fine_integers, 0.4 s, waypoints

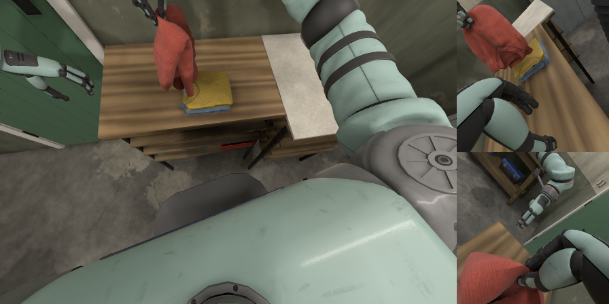R 516 -18 254, 0 1 -100, 16 99 2, 0, tips 13 30 106, 18 42 106, 4 43 105. L 506 235 127, -1 0 -100, -9 100 0, 44, tips 13 -11 105, 18 -68 106, 4 -68 105. Base. Head -20 63. Camera 138 -21 475, 26 -16 -95, -34 -94 6
51569,-1775,25385,2556,31279,238,0,1271,3032,10580,1754,4229,10555,351,4289,10506,50556,23461,12726,1377,-31322,32,4402,1289,-1111,10471,1760,-6765,10556,374,-6781,10535,0,0,0,-3535,10994

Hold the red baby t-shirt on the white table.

51350,-2562,25474,2555,31300,-3345,0,1610,6022,9221,1567,2280,9575,410,3432,10041,50534,23514,12720,1246,-31346,7,4379,1246,-1076,10429,1764,-6756,10558,381,-6853,10491,-6,40,4,-3535,10994
